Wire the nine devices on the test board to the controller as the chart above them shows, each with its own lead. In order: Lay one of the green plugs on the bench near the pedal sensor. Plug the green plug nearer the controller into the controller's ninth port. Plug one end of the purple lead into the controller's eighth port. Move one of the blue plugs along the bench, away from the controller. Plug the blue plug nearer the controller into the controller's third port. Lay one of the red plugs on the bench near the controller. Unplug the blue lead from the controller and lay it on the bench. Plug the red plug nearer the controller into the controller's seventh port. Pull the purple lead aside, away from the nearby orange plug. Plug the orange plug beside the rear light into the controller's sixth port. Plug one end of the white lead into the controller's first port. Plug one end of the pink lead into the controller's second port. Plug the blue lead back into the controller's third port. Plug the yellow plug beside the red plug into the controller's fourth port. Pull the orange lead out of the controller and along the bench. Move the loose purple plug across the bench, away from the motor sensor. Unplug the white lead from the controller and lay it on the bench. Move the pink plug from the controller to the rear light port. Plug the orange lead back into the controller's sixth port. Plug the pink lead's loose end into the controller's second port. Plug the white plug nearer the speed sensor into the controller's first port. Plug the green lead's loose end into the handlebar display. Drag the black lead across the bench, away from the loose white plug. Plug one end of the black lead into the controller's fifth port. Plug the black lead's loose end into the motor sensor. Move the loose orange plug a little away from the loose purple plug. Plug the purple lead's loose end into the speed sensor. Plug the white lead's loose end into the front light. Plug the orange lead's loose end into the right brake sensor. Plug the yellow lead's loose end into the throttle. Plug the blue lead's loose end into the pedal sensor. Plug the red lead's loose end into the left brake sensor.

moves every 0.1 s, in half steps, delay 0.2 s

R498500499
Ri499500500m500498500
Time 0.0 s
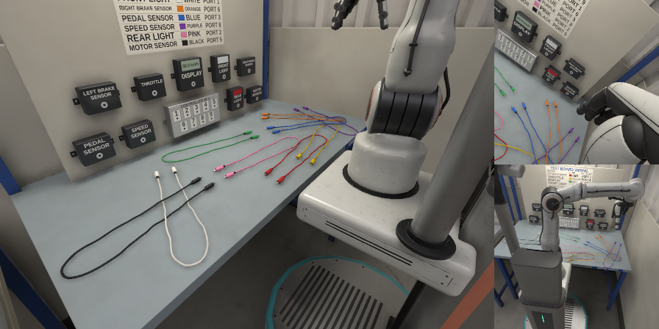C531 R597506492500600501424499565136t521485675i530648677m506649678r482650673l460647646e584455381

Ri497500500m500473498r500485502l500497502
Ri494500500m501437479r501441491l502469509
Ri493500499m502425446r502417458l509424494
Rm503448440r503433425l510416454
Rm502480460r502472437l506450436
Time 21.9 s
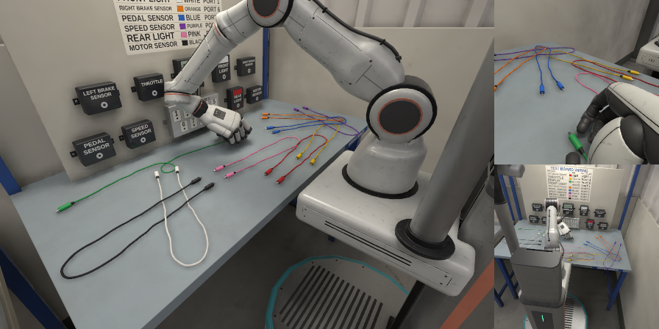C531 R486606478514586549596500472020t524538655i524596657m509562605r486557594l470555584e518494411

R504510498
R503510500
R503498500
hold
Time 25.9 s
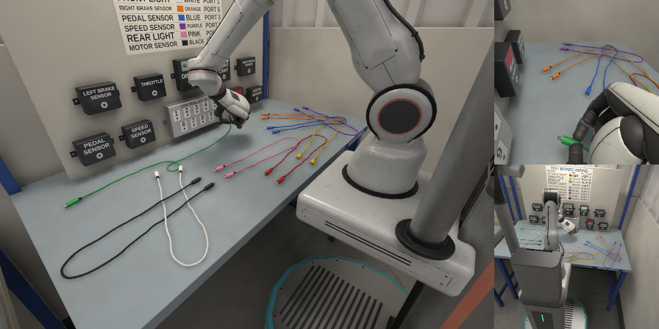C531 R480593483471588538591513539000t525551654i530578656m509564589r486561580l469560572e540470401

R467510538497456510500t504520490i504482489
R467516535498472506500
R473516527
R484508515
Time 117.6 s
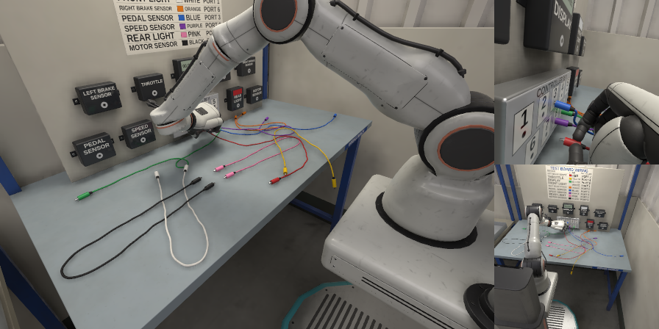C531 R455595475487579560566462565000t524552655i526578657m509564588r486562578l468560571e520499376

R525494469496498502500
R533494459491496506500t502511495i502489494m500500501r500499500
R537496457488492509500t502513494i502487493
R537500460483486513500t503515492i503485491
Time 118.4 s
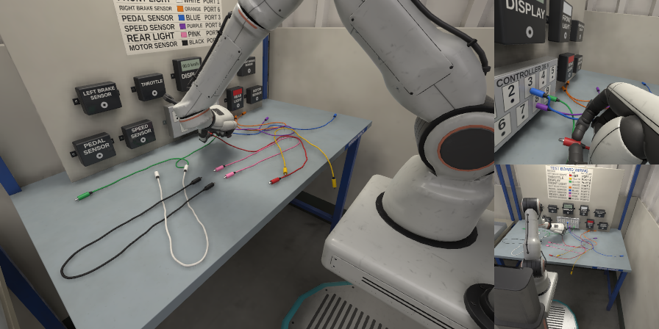C531 R466596460468585542559483579000t524552655i530578658m509564589r486561579l469559572e536478370

R524526478479486512500
R515526486488492506500
R509526492495496504500t504519490i504482489
R505520496t504517491i504483490r499501500
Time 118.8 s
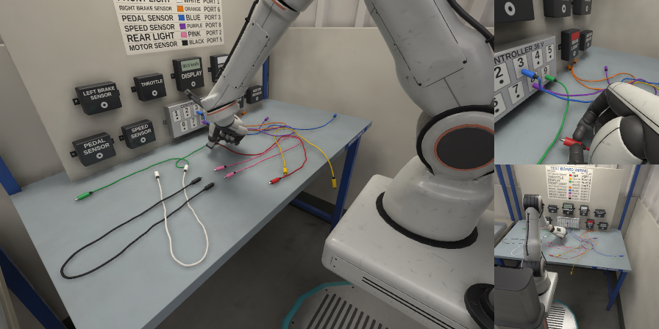C531 R470602455457586528552499586000t523552655i526578657m509564589r486561579l469559572e543473370

R504514498t503513494i502487493m500501499r499501499l500501499
R502508501t503510495i502490494
R502504501l501500500
Rm500499501
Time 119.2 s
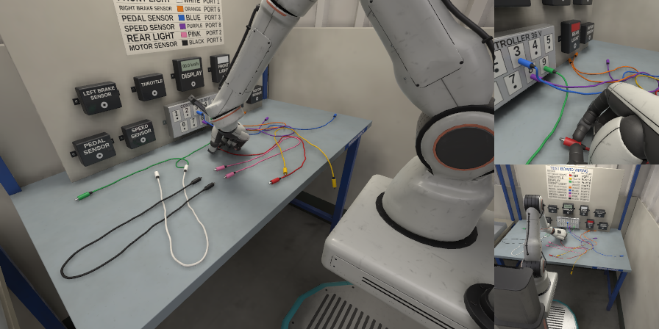C531 R470606454456586526551500586000t523552655i526578657m509565588r485562579l468560571e542474371

hold
R501498498
hold
Rt501505498i501495498
Rt499500500i500499500l500500501
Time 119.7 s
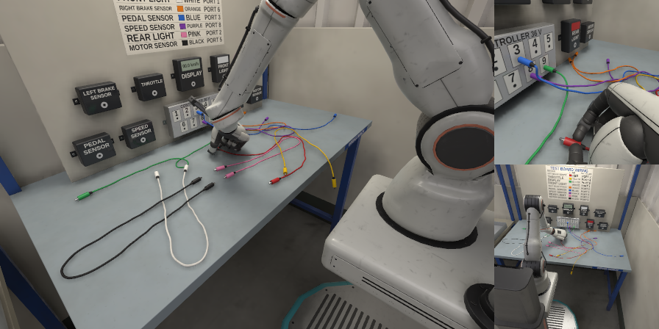C531 R470607454456586526551500586000t524552655i526578657m509564589r485562578l468560571e542475372

Rt500499500i500501500l500500501
Rt500498500i500502500l501500500
Ri500502499l501500500
Rt500497499i499503499
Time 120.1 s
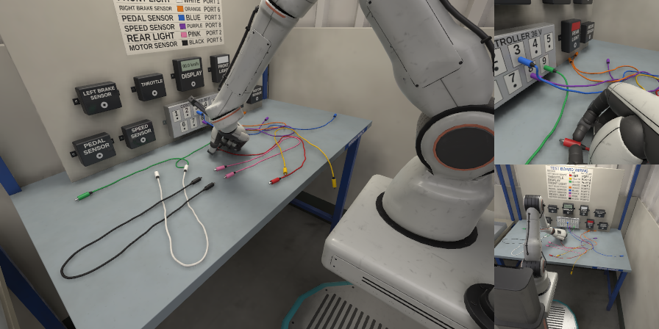C531 R470606454456586526551500586000t524550655i526579658m509564589r485562579l468560572e542475372

Rt501492499i499509499m500499506r500498505l501498504
Rt501493500i499509500m500499508l500499505
Rt500497500m500500508r501497509l501499506
Rm499500508r500499506l501499503
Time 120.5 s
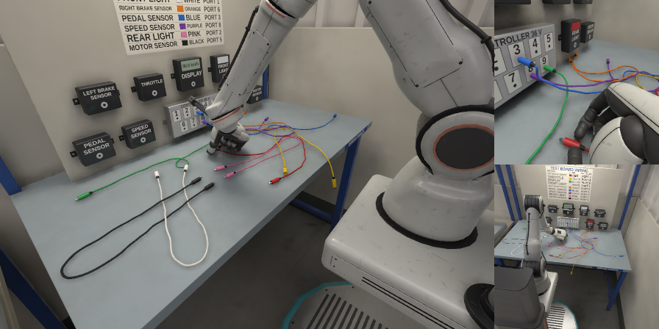C531 R470607454456586526551500586011t524543654i525588657m509563594r485560583l468558575e542475372

Rt500501500m499499507r500501505l502497505
Rm500500503r500500503l501497505
R503486500m500500503r500500503l501498504
R504464501l500500503
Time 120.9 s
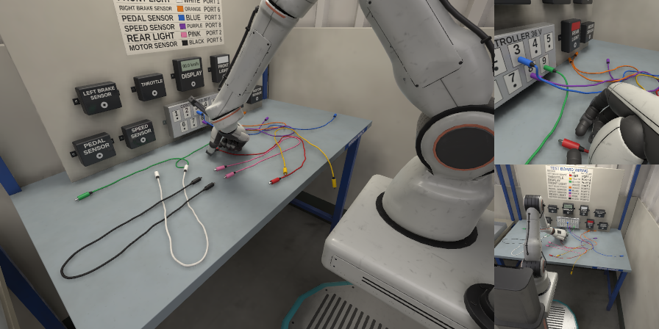C531 R470607454456586526551500586012t524543655i525590657m509562602r486559589l470556581e542475372

R503436512497502500500r500499502
R499414532492506501500m500500501
R490404550486510505500m500500501r500499501
R482412564482512507500r500499501
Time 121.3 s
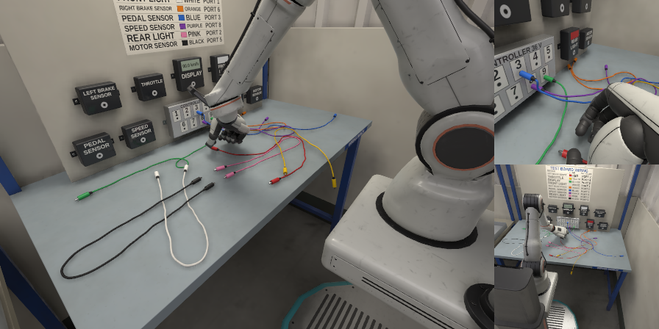C531 R470597456456586525552501586011t524543655i525590657m509562604r486558592l469555584e546471370

R476428572481514509500l501500500
R471446573482514507500
R468462566486510505500
R470480557489506504500
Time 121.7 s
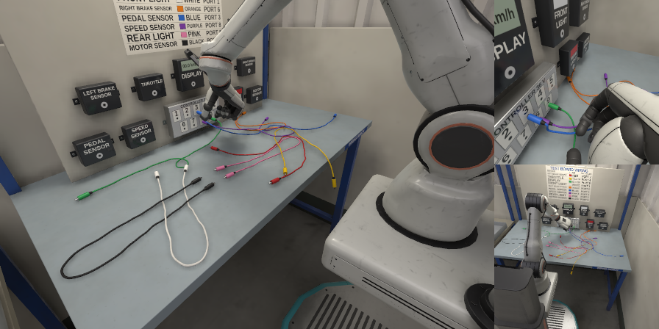C531 R466580470453586519560515579011t524543655i525590657m509562605r486557594l470555585e550470372

R471494546495504504500
R475504534
R482508517
R494504505502500501500
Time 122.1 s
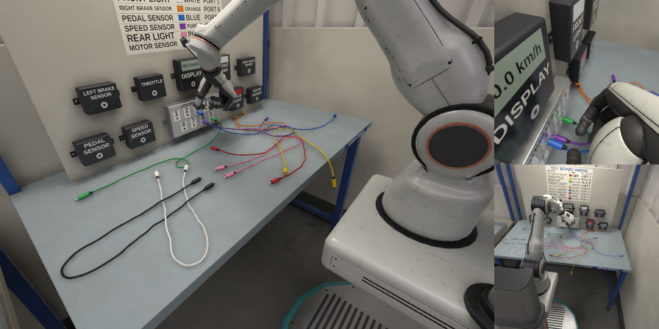C531 R459576481452587514563523574011t524543655i525590657m509562605r486557594l470555584e545477380

hold
hold
hold
R493510502
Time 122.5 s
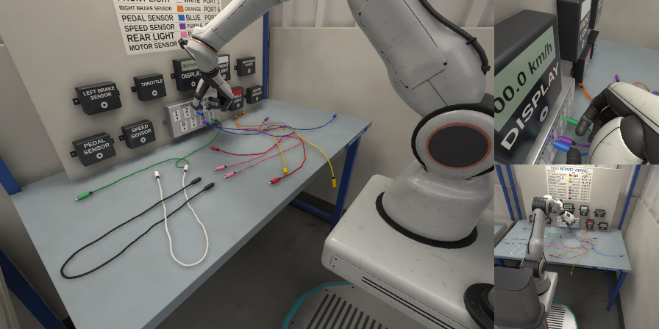C531 R457577483452586515563522574011t524543655i525590657m509562605r486557594l470555584e543479382

R485518506
R482522507
R485516506
R491512506
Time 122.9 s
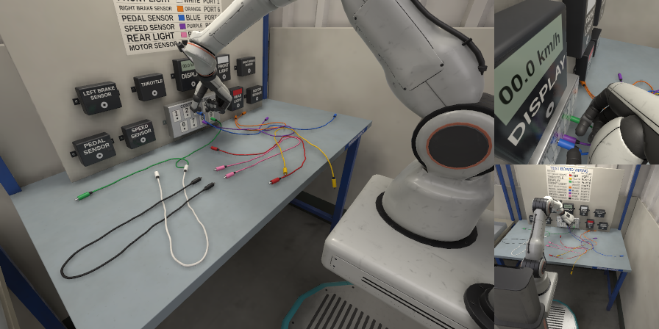C531 R454580484452586515563522575011t524543655i525590657m509562605r486557594l470555584e541481383

R495508504
R496504502
R500500500
hold
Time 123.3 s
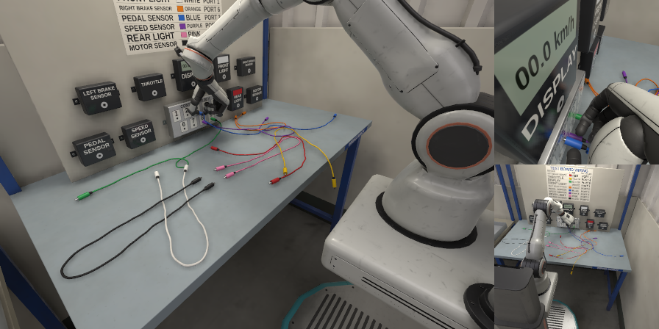C531 R452583485452586515563522575011t524543655i525590657m509562605r486557594l470555584e539484385

Rt500503500i500496500
Rt500505500i501494500
Ri501494499
Rt500503500i501494499
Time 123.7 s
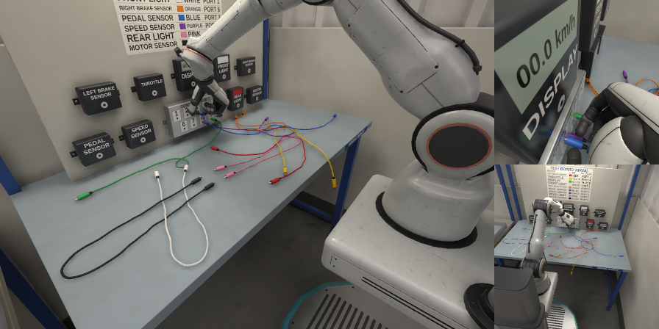C531 R452583485452586515563522575009t524545655i525588657m509562605r486557594l470555584e539484385

Rt500502500i500495500
Rt500503500i500495500
Rt500503500i500495500
Rt500500499i500499499
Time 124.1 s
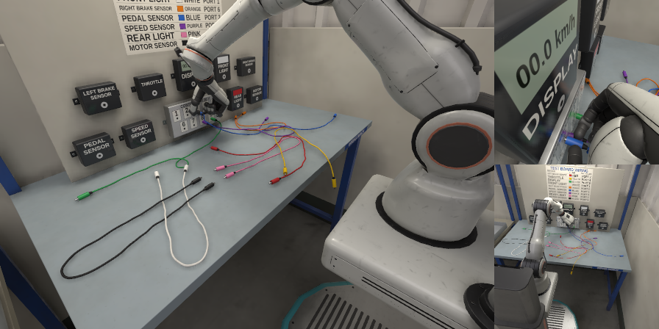C531 R452583485452586515563522575001t524549655i526581657m509562605r486557594l470555584e539484385

Rt501507496i502493495m500500498r500500498l500500498
Rt502514493i503486492m500500495r500500496l501500496
Rt502519491i503482490r500500496
Rm500500495r500500496l501501496
